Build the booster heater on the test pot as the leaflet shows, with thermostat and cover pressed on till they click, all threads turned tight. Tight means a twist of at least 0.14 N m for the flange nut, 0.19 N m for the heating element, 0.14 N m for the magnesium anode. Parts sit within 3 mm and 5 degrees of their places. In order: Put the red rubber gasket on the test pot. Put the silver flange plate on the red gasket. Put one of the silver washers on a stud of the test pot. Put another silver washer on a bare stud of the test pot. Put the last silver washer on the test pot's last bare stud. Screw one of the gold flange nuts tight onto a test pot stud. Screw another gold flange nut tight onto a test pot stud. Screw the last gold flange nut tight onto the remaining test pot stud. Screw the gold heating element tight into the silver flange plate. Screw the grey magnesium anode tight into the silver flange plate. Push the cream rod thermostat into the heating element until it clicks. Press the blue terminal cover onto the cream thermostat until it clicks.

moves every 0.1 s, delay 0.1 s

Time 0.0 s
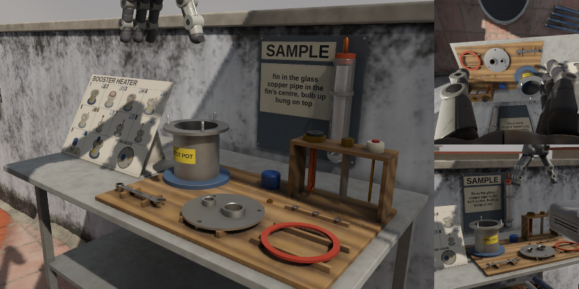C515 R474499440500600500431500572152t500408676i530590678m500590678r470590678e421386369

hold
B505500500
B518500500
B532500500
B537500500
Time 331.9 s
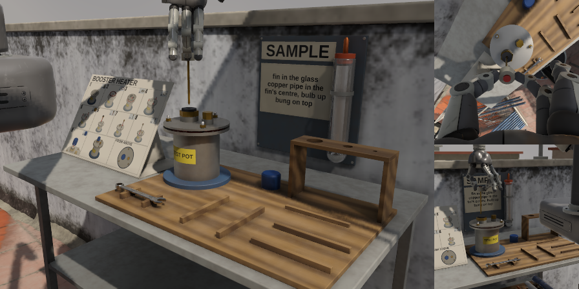C515 R480510513500600500501500400029t500473675i530596676m500526678r470595676e413420442

R501504499
R501508499
R501509500
R500507500
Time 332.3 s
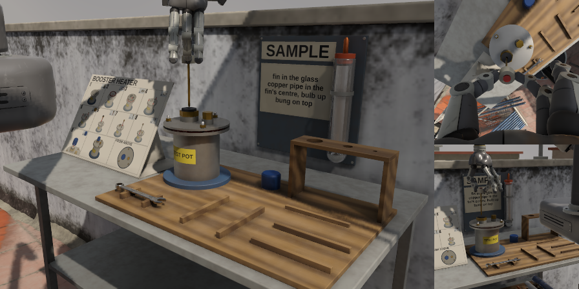C515 R480512513500600500501500400029t500473675i530596676m500526678r470595676e414421443

R500504500
hold
hold
R500512499
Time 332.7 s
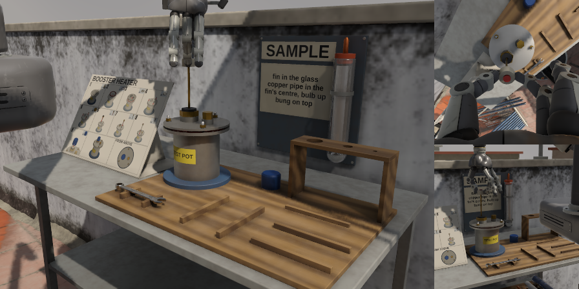C515 R480513513500600500501500400029t500473675i530596676m500526678r470595676e414422443

R500524499
R500531500
R500532501
R500533500500500500500
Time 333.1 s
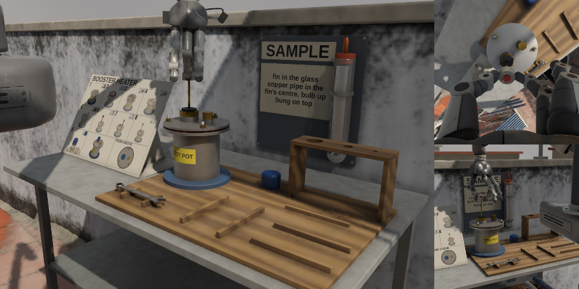C515 R480526513500600500501500400029t500473675i530596676m500526678r470595676e413426447

R500532499
R500526499
R500520500
R500514500
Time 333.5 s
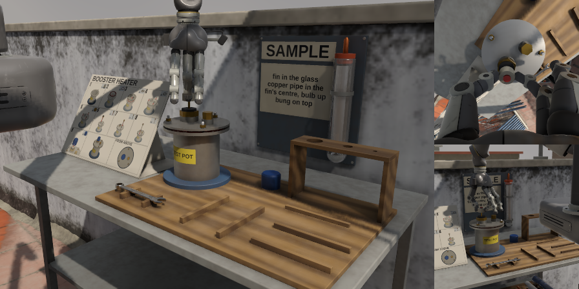C515 R480538513500600500501500400029t500473675i530596676m500526678r470595676e414431450

R500510499
R500505499
hold
hold
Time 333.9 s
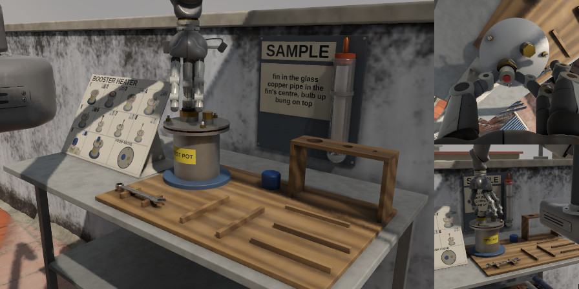C515 R480541513500600500501500400029t500473675i530596676m500525678r470595676e414432451

R500502500t500521492m500466485
R500505500t500525490m500461481
R500507500
R500509500
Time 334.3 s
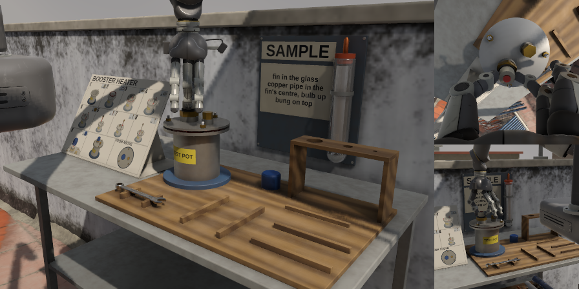C515 R480542513500600500501500400028t500474675i530596676m500525677r470595676e414433451

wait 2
R500512499t500530487m500456478
R500514499t500534484m500450472
R500514499t500535483m500449471
hold
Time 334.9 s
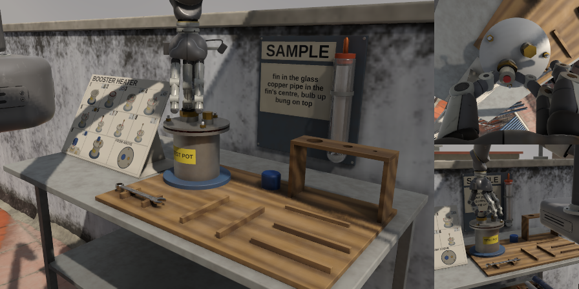C515 R480542513500600501501501400027t500475675i530596676m500526677r470595676e414433451

R500514499
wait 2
R500517499
R500519499
R500519499
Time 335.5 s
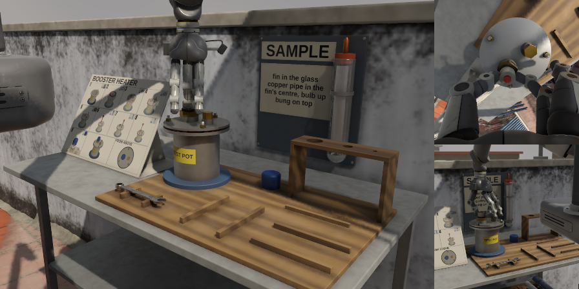C515 R480542513500600501501501400027t500475674i530596676m500526676r470595676e414434451

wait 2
R500514498
R500511498
R500508498
R500504498
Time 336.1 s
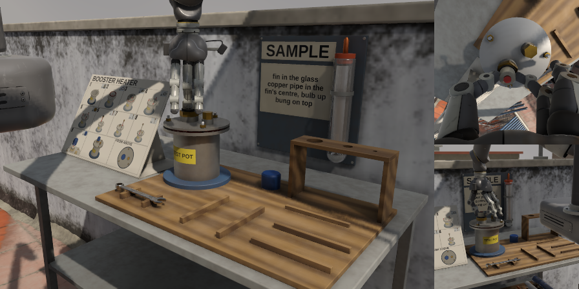C515 R480542513500600500501500400027t500475674i530596676m500526676r470595676e414433451

R500501498
R501498499
R501498499
hold
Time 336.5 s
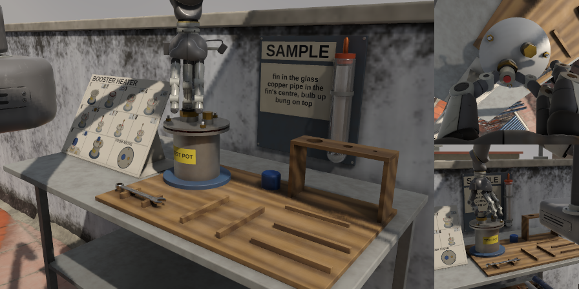C515 R480542513500600500501500400028t500474674i530596676m500526677r470595676e414433451

hold
R500499499
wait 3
Rt500522492m500466486
Rt500504499m500493499
Rt500499500m500501500
Rt500498500m500502500
R500501500t500498499m500503499
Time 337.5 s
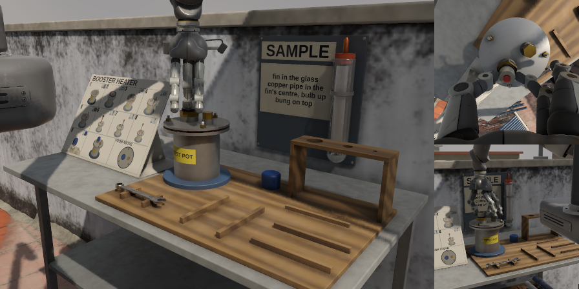C515 R480542513500600500501500400033t500471675i530596676m500528677r470595676e414433451

Rt500494500i500505497m500506500r500505497
Rt500483500i500516491m500515500r500516492
Rt500483501i500517490m500514501r500517491
Rt500488501i500516489r500516490
Ri500514490r500514490
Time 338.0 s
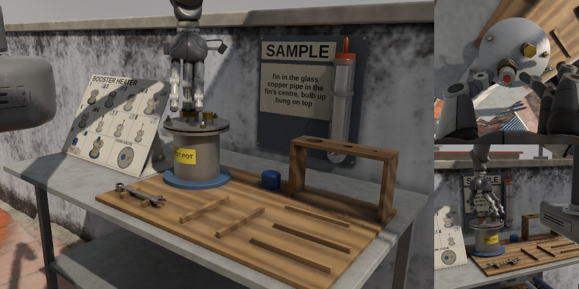C515 R480542513500600500501500400061t500457676i530611668m500542678r470610668e414433451

Ri500511491m500502500r500511491
Rt500499500r500507494
Ri500503497r500504497
hold
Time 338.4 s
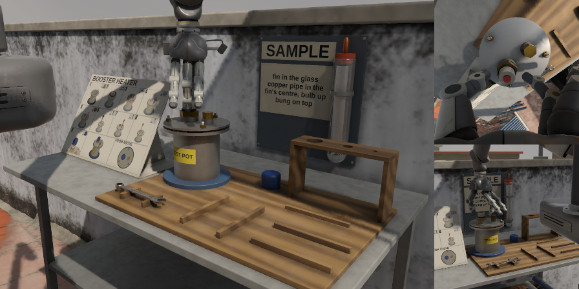C515 R480542513500600500501500400067t500454676i530623658m500544678r470623658e414433451

R500494500i500501499r500501499
R500480499
R506470497
R521472491
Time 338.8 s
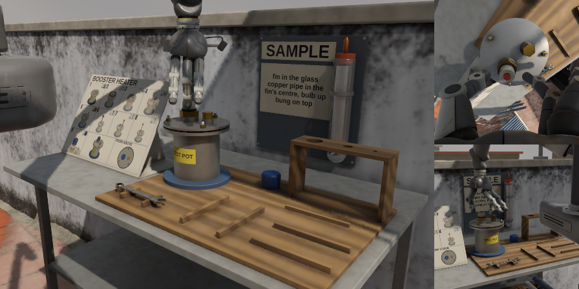C515 R480536513500600500501500400067t500454676i530624657m500544678r470624657e414429449

R535486486
R543510483
R546528482
R545537483500501500500
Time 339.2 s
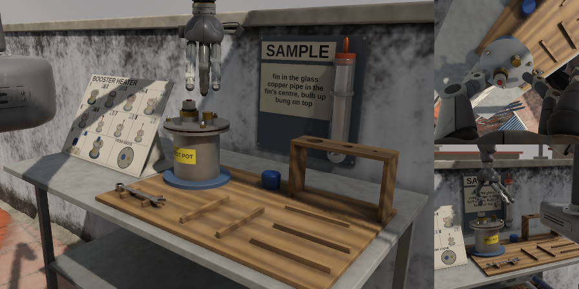C515 R496535506500600500501500400067t500454676i530624657m500544678r470624657e426431450

R543539483500507500500
R541540483500520500500
R539541484501531499500
R536540485501539499500
